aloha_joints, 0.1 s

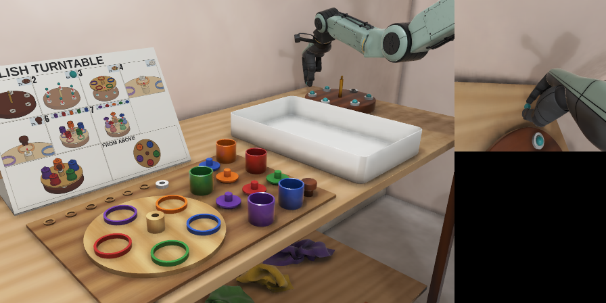R joints 20 51 49 -14 -66 23, 831 -294 861, 0 0 -100, 76 -65 0, 4, tips 20 40 148, 22 73 150, 8 52 82, -13 50 73. Torso joints 574. Base. Camera -123 1044 1245, 67 -64 -38, -69 -72 -1
[0.342, 0.895, 0.859, -0.238, -1.148, 0.397, 0.04, 0.020, 0.040, 0.148, 0.022, 0.073, 0.150, 0.008, 0.052, 0.082, -0.013, 0.050, 0.073, 0.574, 0.000, 0.000, 0.000]

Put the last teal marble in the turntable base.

[0.384, 0.834, 1.030, -0.200, -1.249, 0.323, 0.00, 0.020, 0.042, 0.147, 0.022, 0.070, 0.149, 0.008, 0.052, 0.081, -0.013, 0.049, 0.073, 0.574, 0.000, 0.000, 0.000]
